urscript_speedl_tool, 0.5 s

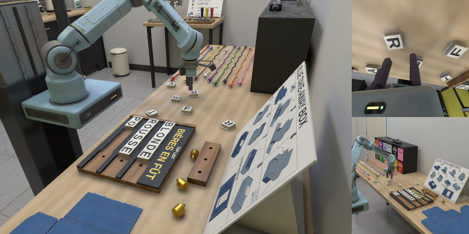R 45 416 985, 0 100 1, 15 1 -99, 42. Base. Camera 473, -2 49 87, 100 4 0

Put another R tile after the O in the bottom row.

speedl(in_tool([0.027, -0.025, 0.021, 0.00, -0.01, 0.14]), a=5)
rq_move(107)
set_base([0.000, 0.000, 0.000])
